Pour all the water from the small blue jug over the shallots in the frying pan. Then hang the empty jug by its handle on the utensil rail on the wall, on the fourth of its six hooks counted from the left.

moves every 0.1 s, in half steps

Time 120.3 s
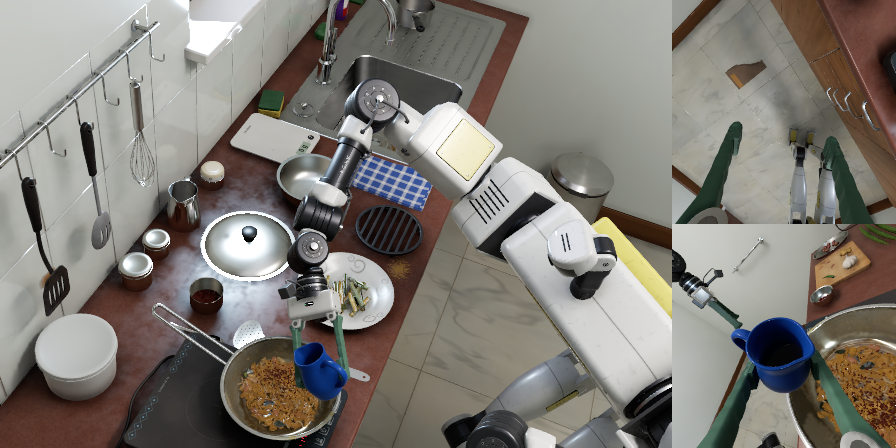C545 R533814457518539410414551505072e550747591 L584815377505600502459500591124e650729359

R514494468494512468500
R510492480494512464500
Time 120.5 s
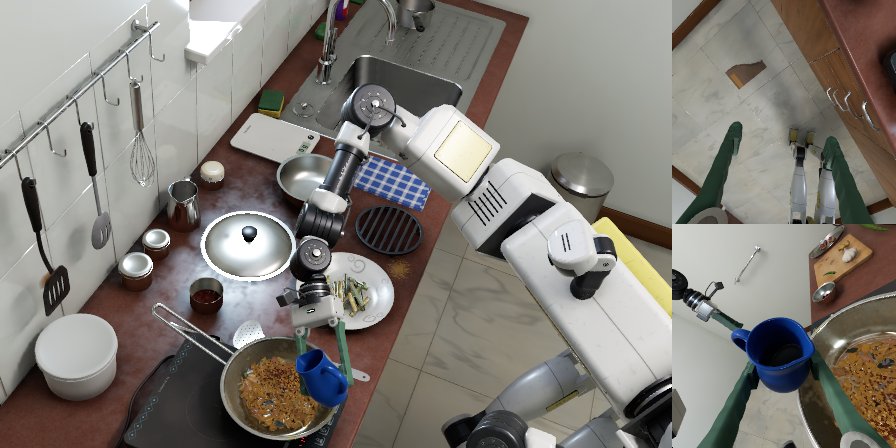C545 R535813454519535408422562508072e548750589 L584815377505600502459500591124e650729359

R504490488494512464500
R502490492494510464500
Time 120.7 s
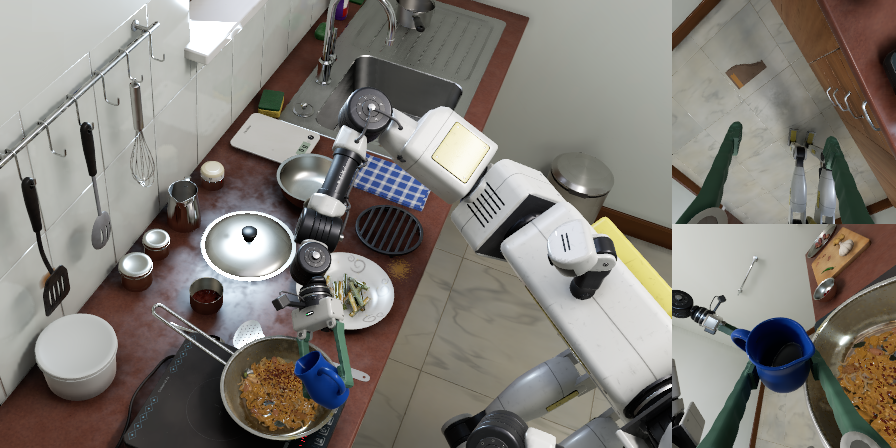C545 R535812453519530407432573510072e547753590 L584815377505600502459500591124e650729359

R502492496492508466500
R502494496492506468500
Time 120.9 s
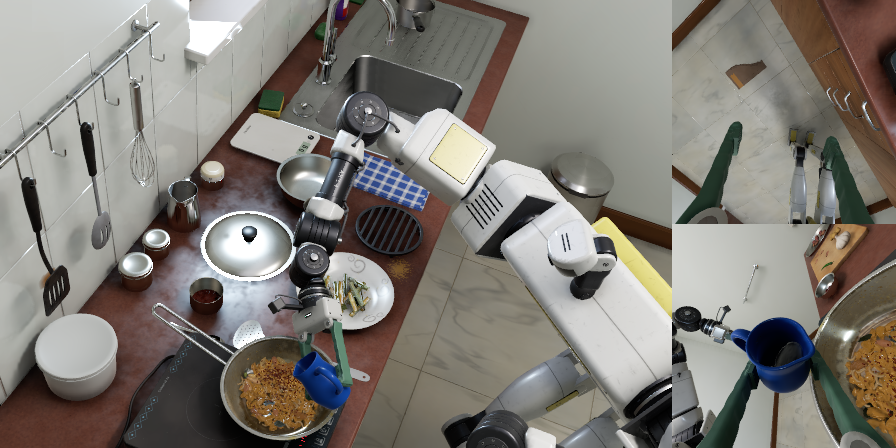C545 R536812452520525405442581509072e546757590 L584815377505600502459500591124e650729359

R500494498494506472500
R498494498494504476500
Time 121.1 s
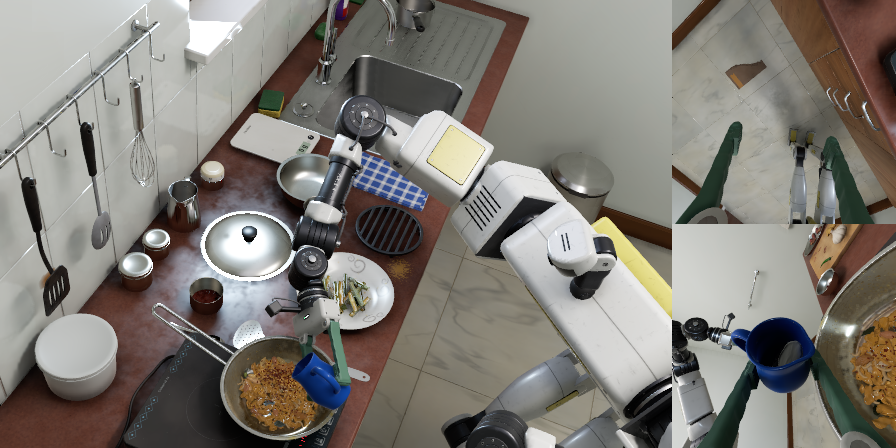C545 R535811452521521404451587508072e545760591 L584815377505600502459500591124e650729359

R500494500494502478500
R500494500494502478500
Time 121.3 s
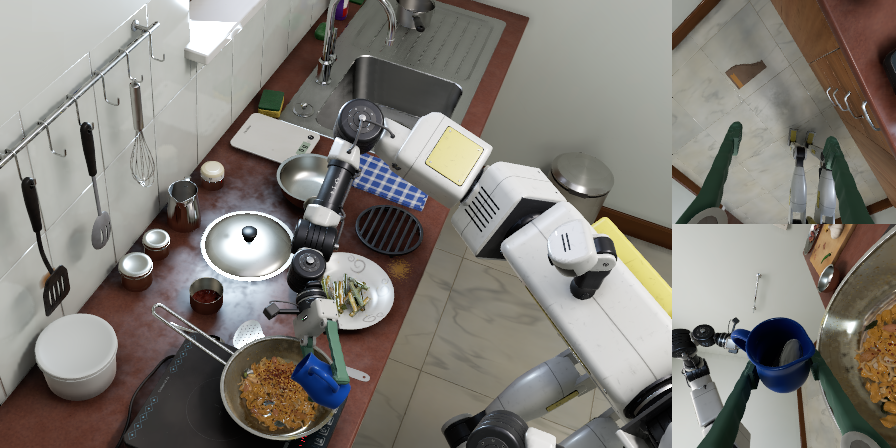C545 R535811452522517404459591507072e544763591 L584815377505600502459500591124e650729359

R498492500494502482500
R498492502494500484500
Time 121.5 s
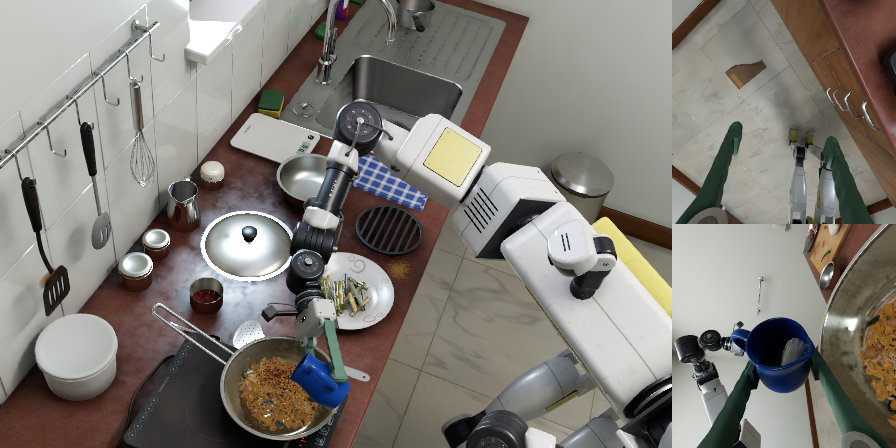C545 R535810452522513403465594505072e544765592 L584815377505600502459500591124e650729359

R498490502492500484500
R498490500492500484500
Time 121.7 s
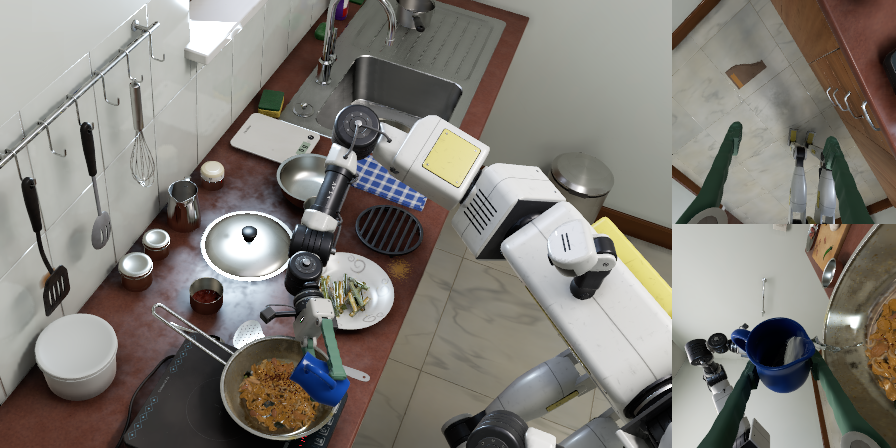C545 R535809452523509403471596502072e543768592 L584815377505600502459500591124e650729359

R498492500494500484500
R498492500494500484500
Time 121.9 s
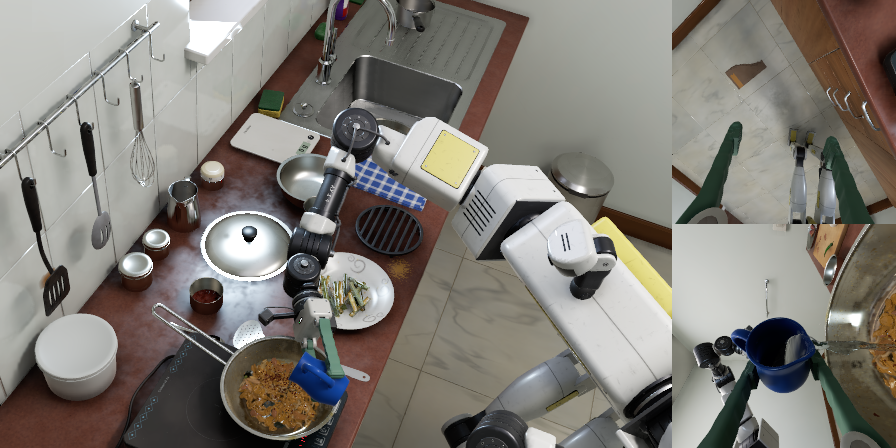C545 R534808452523505403477597500072e543770592 L584815377505600502459500591124e650729359

R498488502492500484500
R496490502494500484500
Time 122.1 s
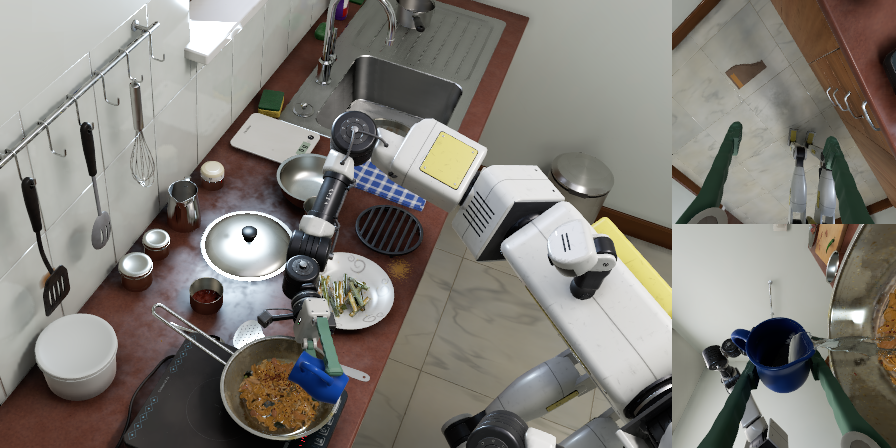C545 R534807452523502403482598498072e543772592 L584815377505600502459500591124e650729359

R496488502494500484500
R496488502492500484500
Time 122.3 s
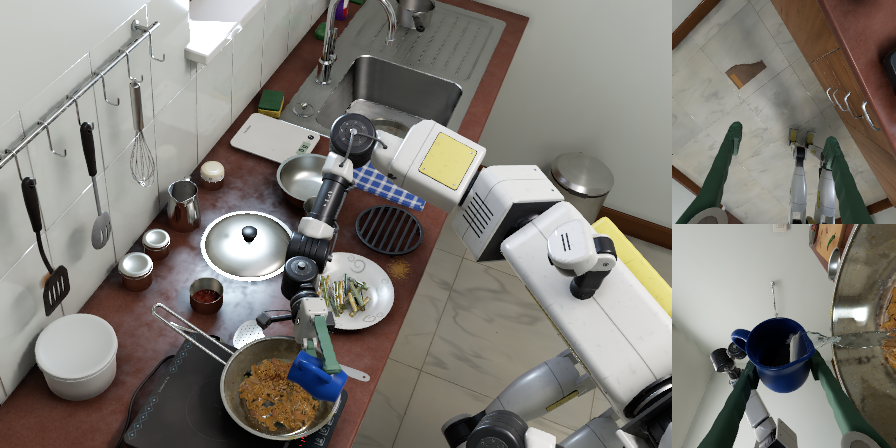C545 R534806452524499403488599496072e543774592 L584815377505600502459500591124e650729359

R496488502492502484500
R496488502494500482500
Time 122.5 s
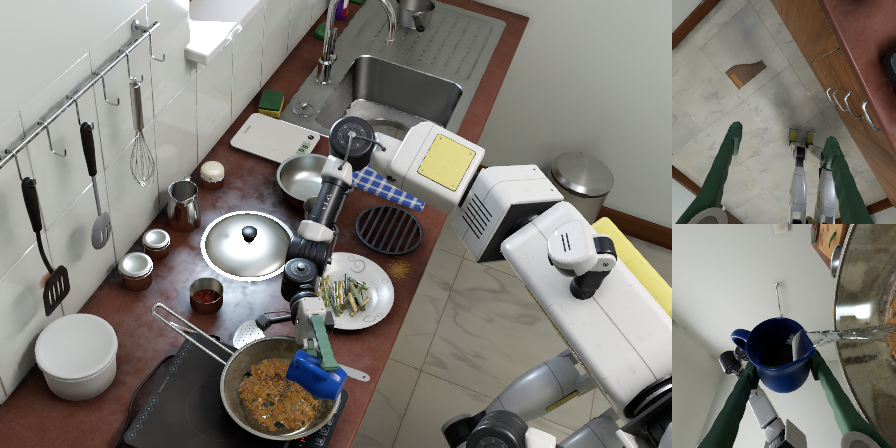C545 R533805452523493403496600492072e542777593 L584815377505600502459500591124e650729359

R494484502492500482500
R494486502492500482500e500530506
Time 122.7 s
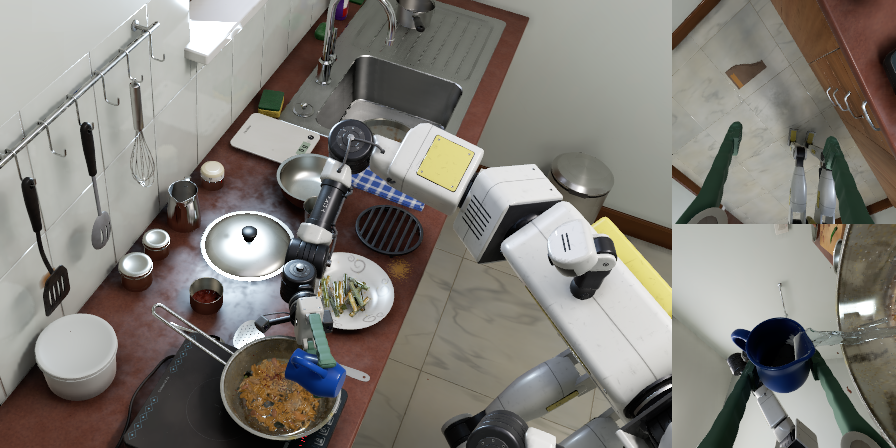C545 R532803453522489403503599489072e542779593 L584815377505600502459500591124e650729359

R494484504492500480500e500526504
R490482504492500478500e500524502
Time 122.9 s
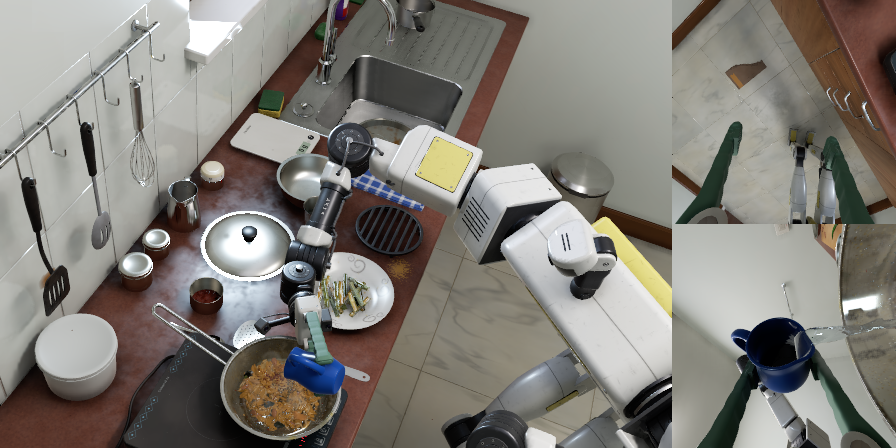C545 R532801453521484404511598486072e542782593 L584815377505600502459500591124e650729359

R490480504490500476500e500528500
R490478504490500476500
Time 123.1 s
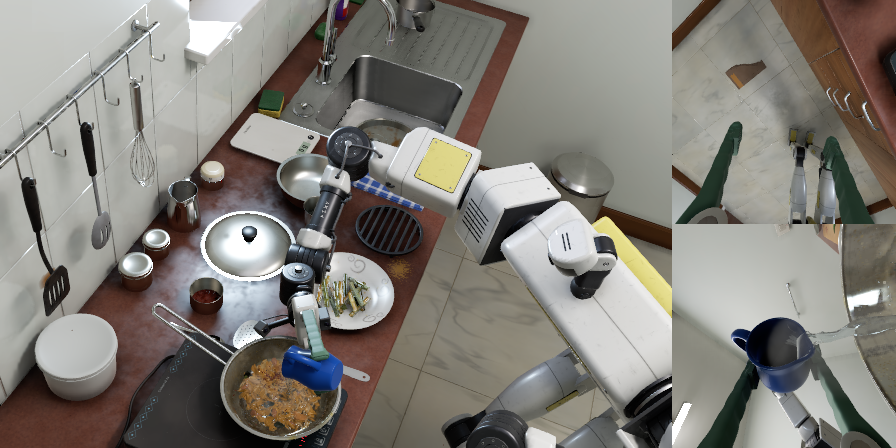C545 R530799453520479404520596483072e542785593 L584815377505600502459500591124e650729359

R490480504490498476500
R490482504492498478500
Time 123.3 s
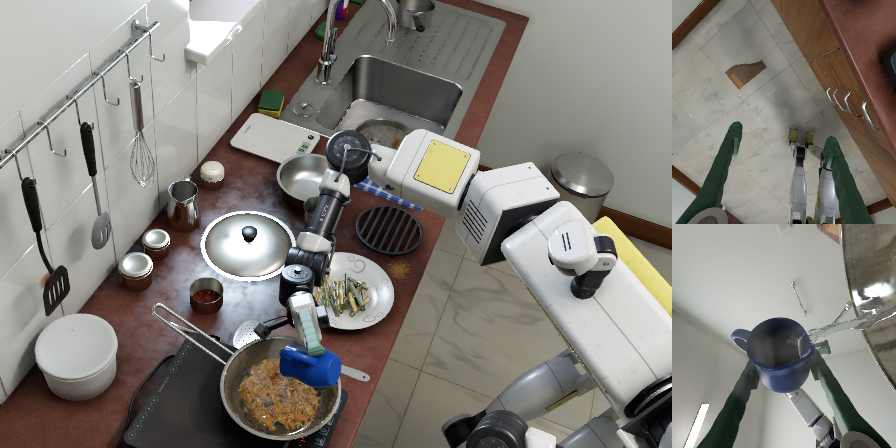C545 R529797454518474405529594480072e542787593 L584815378505600502459500591124e650729359

R492484504494500482500
R494486502494500486500
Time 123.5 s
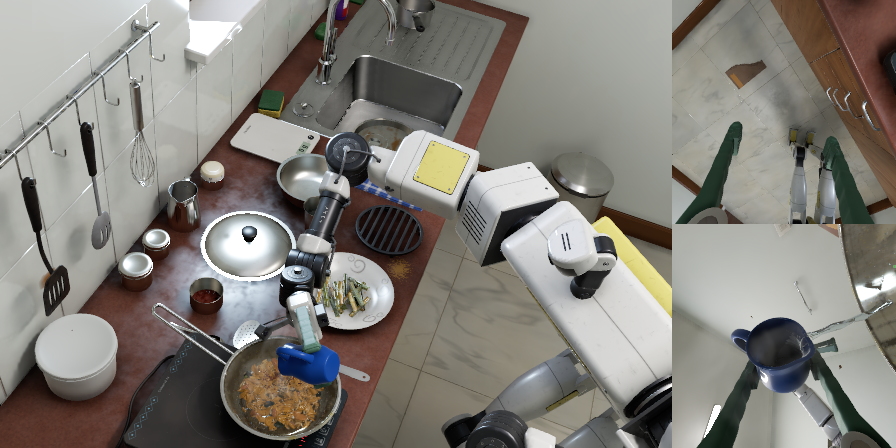C545 R528796454517471406533592478072e542789593 L584815377505600502459500591124e650729359

R496490502496500490500
R498494500498500494500
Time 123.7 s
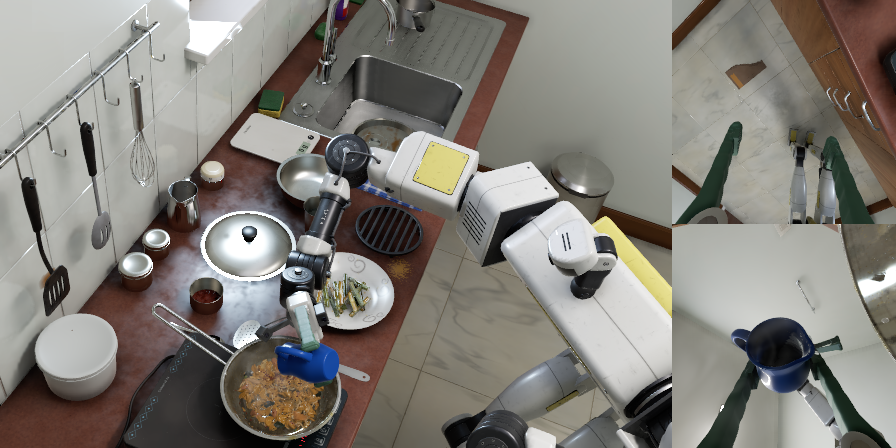C545 R528795454516469406537590477072e542790593 L584815377505600502459500591124e650729359

R498498500498500496500
L500500500
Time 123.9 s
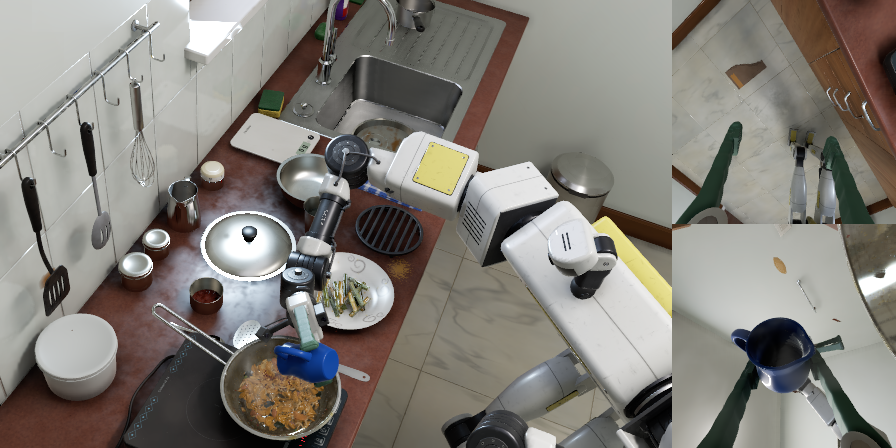C545 R528795454515468406539589476072e542790593 L584815377505600502459500591124e650729359

hold
hold
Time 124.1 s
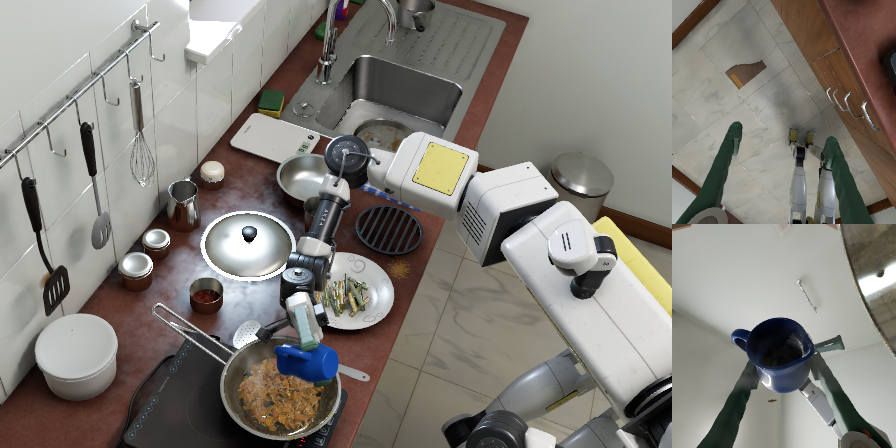C545 R528795454515468407539589476072e542791593 L584815377505600502459500591124e650729359

R502498500
hold
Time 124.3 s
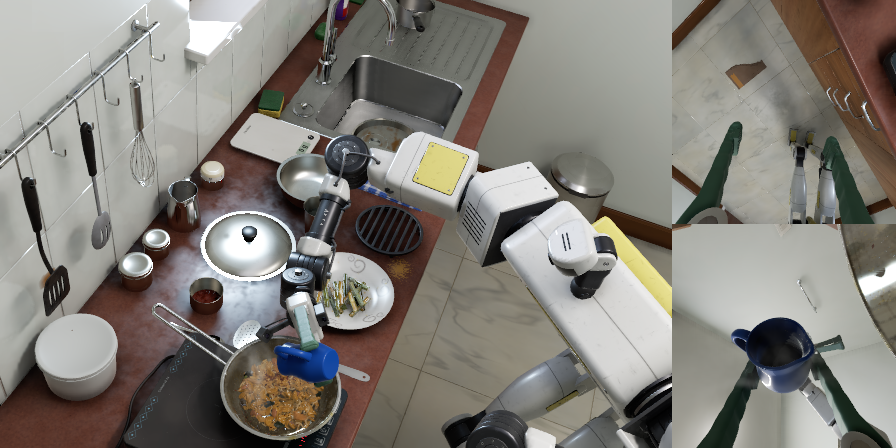C545 R528794454515468406539589476072e542791593 L584815377505600502459500591124e650729359

hold
R500500500
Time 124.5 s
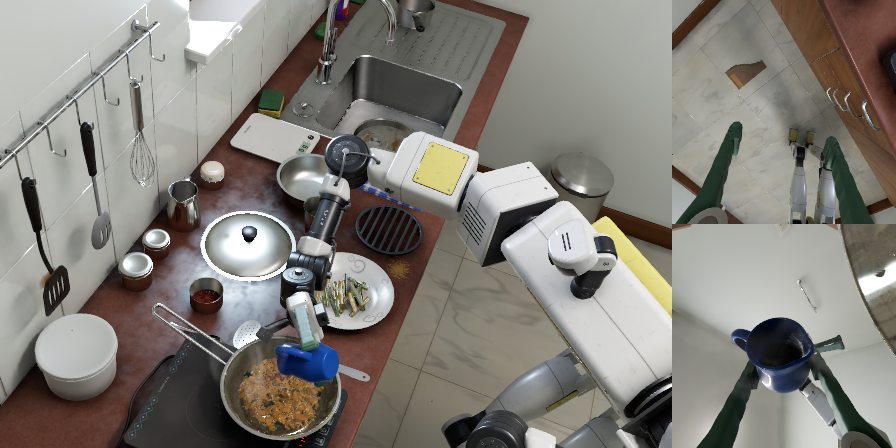C545 R528794455515468406539589476072e542790593 L584815377505600502459500591124e650729359

hold
hold
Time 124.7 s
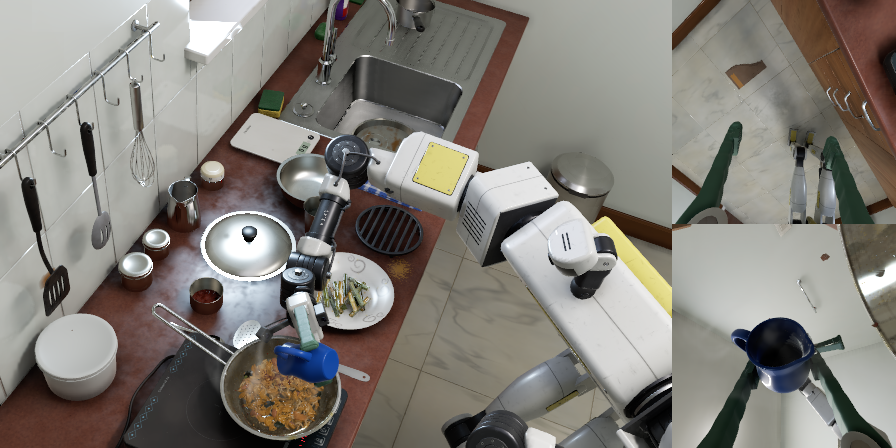C545 R528795455515468406539589476072e542790593 L584815377505600502459500591124e650729359

hold
hold
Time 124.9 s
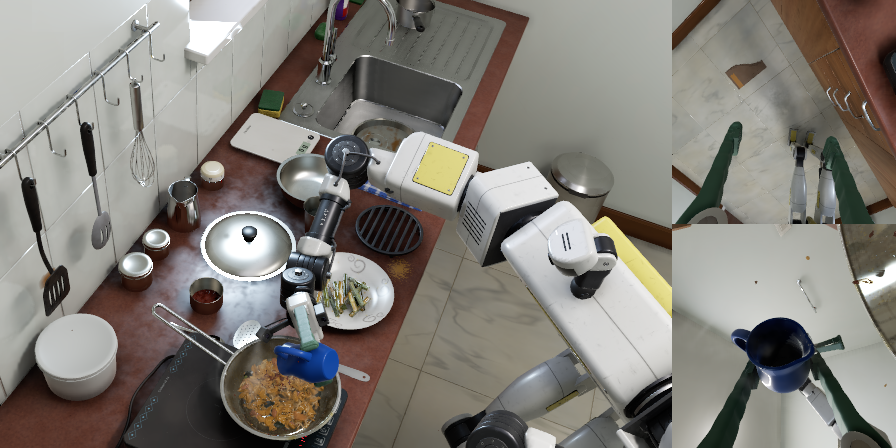C545 R528795455515468406539589476072e542790593 L584815377505600502459500591124e650729359

hold
hold
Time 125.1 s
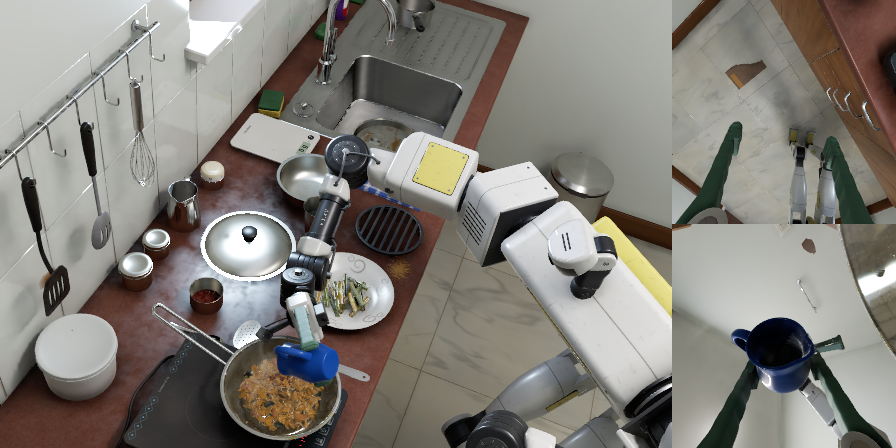C545 R528795455515468406539589476072e542790593 L584815377505600502459500591124e650729359

hold
hold
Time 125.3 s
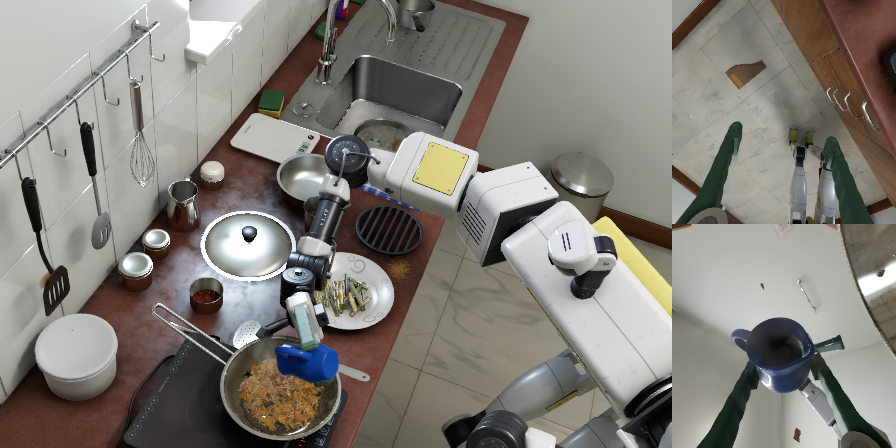C545 R528795455515468406539589476072e542790593 L584815377505600502459500591124e650729359

hold
R498496502502502502500
